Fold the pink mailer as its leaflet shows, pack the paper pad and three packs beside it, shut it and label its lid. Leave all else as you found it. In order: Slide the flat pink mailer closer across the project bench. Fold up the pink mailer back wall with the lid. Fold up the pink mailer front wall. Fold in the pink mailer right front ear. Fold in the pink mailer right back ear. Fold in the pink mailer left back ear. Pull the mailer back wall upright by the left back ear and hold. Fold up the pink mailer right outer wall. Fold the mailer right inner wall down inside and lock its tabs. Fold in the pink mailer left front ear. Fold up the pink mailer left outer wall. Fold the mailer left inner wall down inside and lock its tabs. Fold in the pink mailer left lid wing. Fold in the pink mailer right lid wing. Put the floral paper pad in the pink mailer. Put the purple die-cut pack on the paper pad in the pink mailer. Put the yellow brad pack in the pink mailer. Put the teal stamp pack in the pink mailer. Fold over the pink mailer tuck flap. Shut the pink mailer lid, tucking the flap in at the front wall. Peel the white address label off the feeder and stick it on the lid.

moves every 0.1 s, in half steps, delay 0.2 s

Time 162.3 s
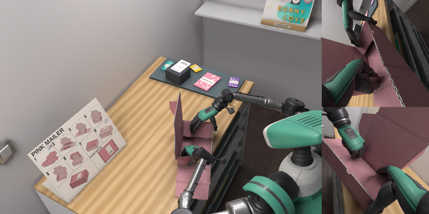C544 R529815532489597481404485478096t513484621i521608623m504609624r488610620l472607601e638791541 L508824491460592501499501400000t512464625i520450625m505451624r488451621l473450609e497774386

Rt501510503r498495501
Rt501510503
hold
R492510503502496496500
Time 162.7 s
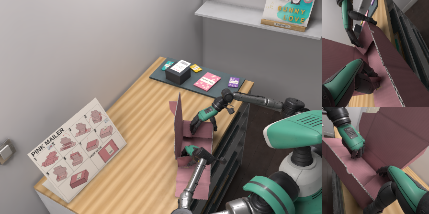C544 R529815532489598481404485477096t515486622i521608623m504609624r488609620l472607601e637791541 L508824491460592501499501400000t512464625i520450625m505451624r488451621l473450609e497774386

R501510512506484496500t500509503
R506508519512472495500
R503508526513468497500
R497510528510470498500t496499500i500498502m500495501r500495502l500497502
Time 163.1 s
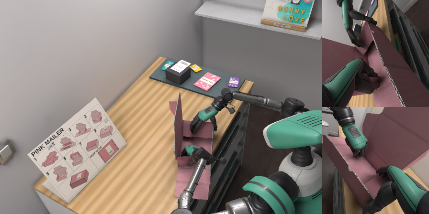C544 R530815533492599485407487466096t519490623i521608623m504609624r487609620l472607601e636790541 L508824491461592502499501400000t512464625i520450626m505451624r488451621l473450609e497774386

R495510524506476501500t495496499i500492503m500490501r501490502l500493504e481488497
R494508517505482503500t495496498i500490502m500488500r501487501l500491505
R495508513503486504500t495499499i500492501m500488500
R495508509501488503500i500491500m500494500r499489501 L499544493491502495500
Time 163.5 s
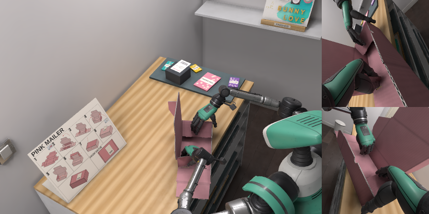C544 R530815537492599490415488450096t518485622i521600625m504599625r488605621l472600604e633788540 L508824491461592502499501400000t512464624i520449626m505451624r488451621l473450609e497774386

R496508507503490504500i500495500m500500501r499498501l500506497
R496508507502490505500i500495500
R497506505502490505500t500503501i500499500m500498500r500497501l500501499
R497506505502490505500t500508502i500497500m500496499r500497501l500501500
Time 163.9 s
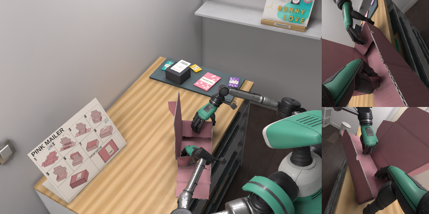C544 R530816538488599491420485442094t515486622i521592625m504596626r488602621l472603603e632789540 L508824491461592502498501400000t512464625i520449626m505451624r488451621l473450609e497774386

R497506505502490505500t500507502m500496500l500502499
R497506505502490505500l500504497
R496506504502490505500l500502499
R496506504502490505500l500499501
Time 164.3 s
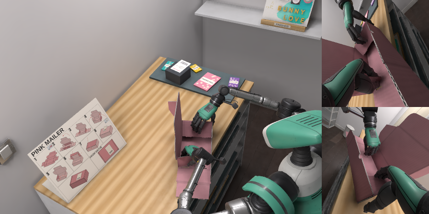C544 R530816538484598492425482436084t515493624i521589625m504595625r488600622l472605602e632790540 L508824491461592502498501400000t512464625i520449626m505451624r488451621l473450609e497774386

R496506504504488506500l499499501
R496506504504486504500l499500500
R496506504504486504500l500501500
R494506504504484504500l500499500
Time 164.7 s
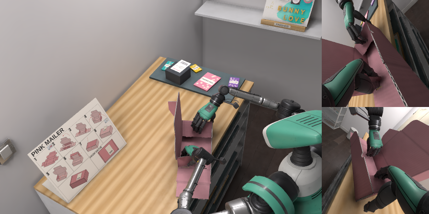C544 R530816538479598493433480429084t515493624i521589625m504594625r488599622l472603603e632791539 L508824491461592502498501400000t512464625i520449626m505451624r488451621l473450609e497774386

R494506504504482504500l500499500
R494506504506480505500l500503498
R492506503508478506500t500506502i500494500m500492500l500504497
R491506504509478505500
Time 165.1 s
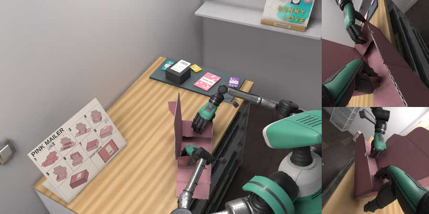C544 R529817539475597494446481418083t515493624i521589625m504593626r488599622l472605602e629791538 L508824491461592502498501400000t512464625i520449626m505451624r488451621l473450609e497774386

R491508504507476504500
R493508505509476505500t500503500i500496500m500496499l500501500
R493508505509476505500t500502500
R493508505509474505500t500502500i500496500m500498500
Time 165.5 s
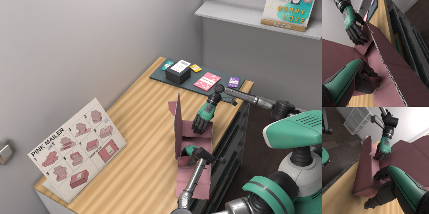C544 R528817539473596495460484410072t515499626i520585625m504587625r488599622l472607600e624789537 L508824491461592502498501400000t512464625i520449626m505451624r488451621l473450609e497774386

R493508505509474505500t500502500i501496500m500498500
R493508505509476505500i501496500m500498500
R492510507510478503500i501496500m500498500
R492510507510482503500t500501500i500495500
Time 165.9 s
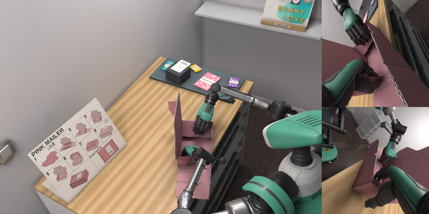C544 R528818539470595495478488403067t516502626i521584625m504584625r488599622l472607600e619787534 L508824491461592502498501400000t512464625i520449626m505451624r488451621l473450609e497774386

R490508506512492504500m500499500
R490508506513500505500t500501500m500499500
R488508505513504505500t500501500i500496500m500499500e515498510
R487508504513504505500m500499500
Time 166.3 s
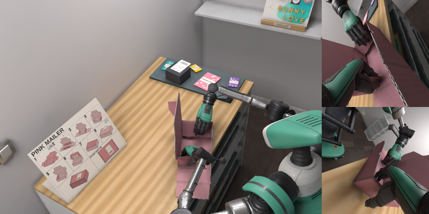C544 R526819540467594501486496401064t516503626i521582625m504582625r488599622l472607600e617786534 L508824491461592502498501400000t512464625i520449626m505451624r488451621l473450609e497774386

R487506507513504505500t499501500m500499500
R488508505513506505500m500499500
R487508504513506505500t500501500m500499500
R488508505512504504500i500497500m500499500
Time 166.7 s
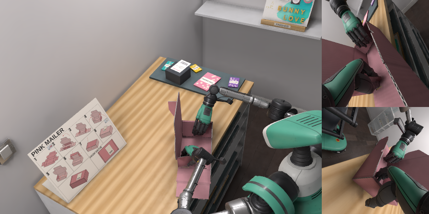C544 R524819541463592512483506402062t515504626i521581625m504581625r488599622l472607600e620786536 L508824491461592502498501400000t512464625i520449626m505451624r488451621l473450609e497774386

R491506504i500497500
Rt500501500m500499500
Ri500497500
hold
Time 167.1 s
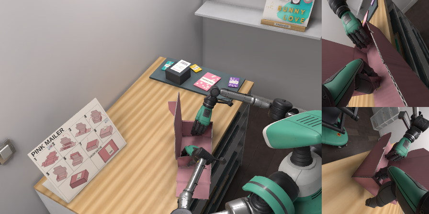C544 R523819541462591518481511402060t515505626i521580625m504580625r488599622l472607600e621786536 L508824491461592502498501400000t512464625i520449626m505451624r488451621l473450609e497774386

Ri500497500
R496504504497500501500
R496502507487494503500i500497500
R496500512478490504500
R495500513474488507500
R495500513474488507500
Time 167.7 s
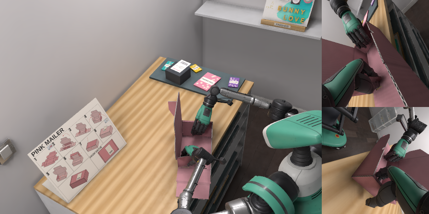C544 R523819542459591505486499401060t515505626i521580625m504580625r488599622l472607600e619787535 L508824491461592502498501400000t512464625i520449626m505451624r488451621l473450609e497774386

R495500513475488505500
R495498511479490505500
R495502506487494503500t500502500i500496500m500499500
Rt500503500i500495500
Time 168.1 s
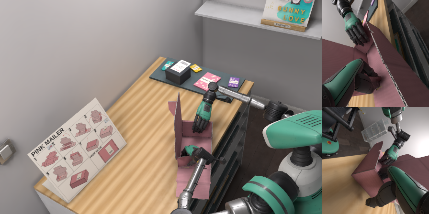C544 R523818543455588488494483402060t515505626i521580625m504580625r488599622l472607600e612785531 L508824491461592502498501400000t512464625i520449626m505451624r488451621l473450609e497774386

R496502503500500500500t500504500i500494500m500499500
Rt500505500i499493499m500498500r500499500
Rt500506500i499493499m500497500
Rt500506499i500492499m500497500
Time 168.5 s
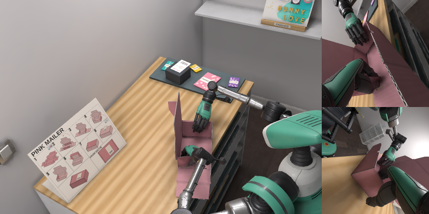C544 R523818542455588486495481402054t515510626i521579626m504578625r488599622l472607600e612784531 L508824491461592502498501400000t512464625i520449626m505451624r488451621l473450609e497774386

Rt500507499i500491499m500497500r500499500l500499500
Rt500508498i500489498m500495499
Rt500511498i500485498m500491499r500498500
Rt501512498i500485498m500490499
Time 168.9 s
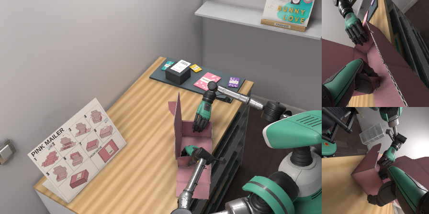C544 R523818542455588486495481402041t515518625i521574625m504574625r488597622l472606601e612784531 L508824491461592502498501400000t512464625i520449626m505451624r488451621l473450609e497774386

Rt501511498i500485498m500491500r500498500
Rt501510497i499486497m500492499r500498500
Rt500510497i499484497m500492499r500498500
Rt500510497i499484496m500492498r500497500
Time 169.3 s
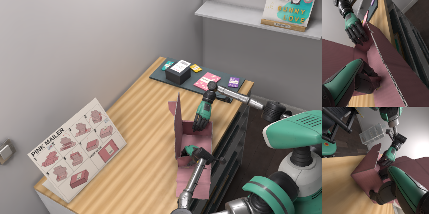C544 R523818542455588486495481402018t516531622i521565625m504564624r488595622l472606600e612784531 L508824491461592502498501400000t512464625i520449626m505451624r488451621l473450609e497774386

Rt501512497i499484496
R496506498504502493500t500506498i500492498m500497499r500499500
R497506483509504482500t500500499i500501500m500501500r500502500
R497508471514504478500t500508498i500492497m500498499r500495500l500497503
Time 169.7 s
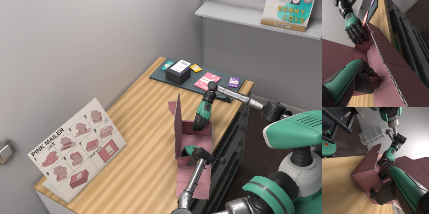C544 R523818542456589486494482402017t516530623i521562626m504561625r488592622l472606600e612784531 L508824491461592502498501400000t512464625i520449626m505451624r488451621l473450609e497774386

R495508470514504480500t504527491i499486495m500494498r500489500l500493505
R495508479511502488500t507541483i499479491m500490496r500484500l500489506
R494508486505500494500t508544482i499484494r500483500l500486506
R492508489503500499500i499486495m501497499r500483500l500485504
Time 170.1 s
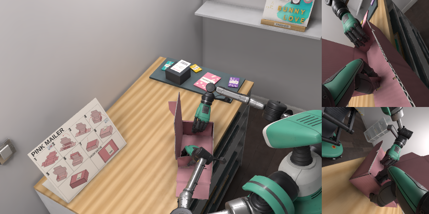C544 R524818539467594497489493401018t513523624i521556624m504556623r488582622l472599605e613784532 L508824491461592501498501400000t512465625i520451625m505451624r488451621l473450609e497774386

R492508489502500501500t508542482i499486494r500483500l500484502
R491510491504500500500r500486500l500484500
R490510493504500500500m500496498l500484500
R490510493504500502500l500484500
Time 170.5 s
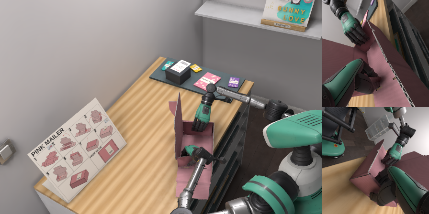C544 R524818539467594501488497401017t513525624i519557624m505556623r488561622l472578609e614784532 L508824491461592501498501400000t512465625i520451625m505451624r488451621l473450609e497774386

R489512495504500502500l500486500
R489512495504500500500
R488512496506502501500
R487512498506502501500
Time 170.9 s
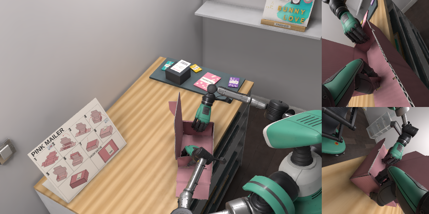C544 R524818540465594504487500401017t513525624i519558624m504557623r488557622l472560609e616785533 L508824491461592501498501400000t512465625i520450625m505451624r488451621l473450609e497774386

R488514501506502501500
R488514501506502501500
R487514503506502501500
R487514503506502501500
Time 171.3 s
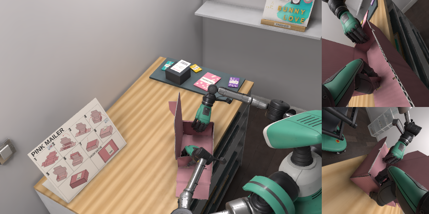C544 R524818540464593509486504401017t514526624i519559624m504558623r488557622l472559609e617785534 L508824491461592502498501400000t512464625i520450626m505451624r488451621l473450609e497774386

R488516505506502501500t506539482m500493497
R488516505506504501500e507498504
R487516507506504501500e509498505
R487516509508504502500
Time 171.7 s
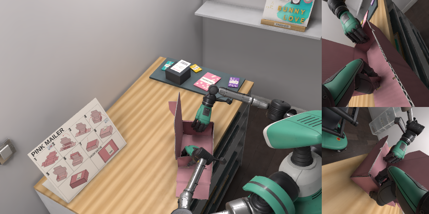C544 R524818540463592512485507401017t515527624i519559624m504558623r488557622l472559609e618785535 L508824491461592502498501400000t512464625i520450626m505451624r488451621l473450609e497774386

R487516509508504502500
R488516510
R488516510504502500500t504538483m500491497
hold
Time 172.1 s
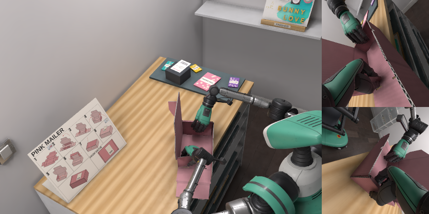C544 R523818541461591515484509402017t515528624i519560624m504559623r488557622l472559609e620785535 L508824491461592502498501400000t512464625i520449626m505451624r488451621l473450609e497774386

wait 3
R490516511497500501500
R490514515487496503500
R489512517479492505500t504537483m501490496r500495498
R489510517477490506500
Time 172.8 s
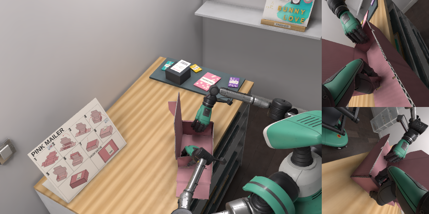C544 R523818541460591512485506401017t514529623i519560624m503560624r488557622l472559609e619786535 L508824491461592502498501400000t513464625i520449626m505451624r488451621l473450609e497774386

R489508517477490506500t503534483i501479492m501489494
R489506517477490506500
R491506513482492504500t502532485m501487494r501493497
R491506509490496502500
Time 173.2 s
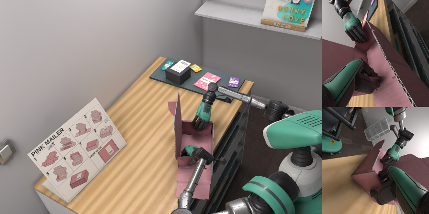C544 R523818542456590491494488401014t515532622i522562625m504560624r487558623l472559609e611784531 L508824491461592502498501400000t513464625i520449626m505451624r488451621l473450609e497774386

R493506505497500501500t501529486i496481492
Rm500489494r501492497
Rt501532485i497480493m500486494r501492496l500498500
Ri499480493r501492496l500495500
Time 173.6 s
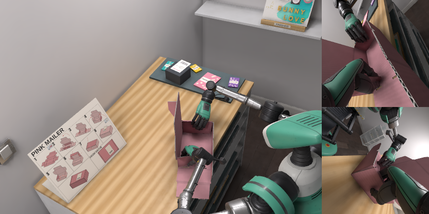C544 R523818543455588484497481402008t516535621i521558624m505558624r487557622l472559609e609782529 L508824491461592502498501400000t513464625i520449626m505451624r488451621l473450609e497774386

Ri500483494l501497499
Rl502496499
R489508504497500505500t500525489i500488495m501492497r501496498
R487516504493496514500t498517494i499493497m501495498r500497499l501498499
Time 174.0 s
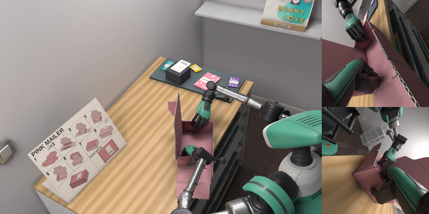C544 R523819543455588485497481402003t515536622i521554625m503555623r488555621l472558609e609782529 L508824491461592502498501400000t513464625i520449626m505451624r488451621l473450609e497774386

R484524505492494521500t496512496i499496498m501496498
R482530504493496519500t496508498i500497499
R484532505494498512500t497505499l501498500
R487530503t499504499i500498499r501497499l501499500
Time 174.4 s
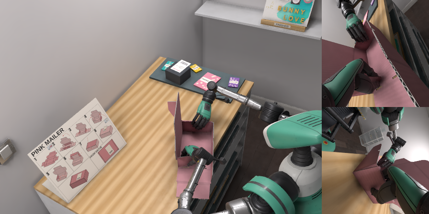C544 R522820543447582479503478403005t514536622i521555625m504556624r487556621l472559609e607783527 L508824491461592502498501400000t513464625i520449626m505451624r488451621l473450609e497774386

R492530503t500504499e485496486
R496532504498500499500t501504499i500499500m500497499r500499500
R496534503t505504499i499497499m500501501r499500500l500499500
R496540503t505504500
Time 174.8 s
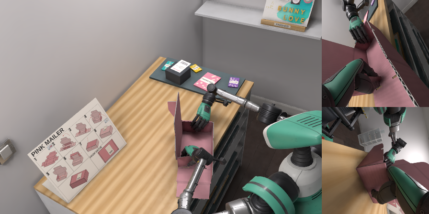C544 R520822543444580478505477403007t511533623i521555625m504555623r488555621l473558609e603780524 L508824490461592502498501400000t513463624i520449626m505451624r488451621l473450609e497774386

R496540504t504504500r500499500
Re500516500
hold
R495536506t503504499i500499500
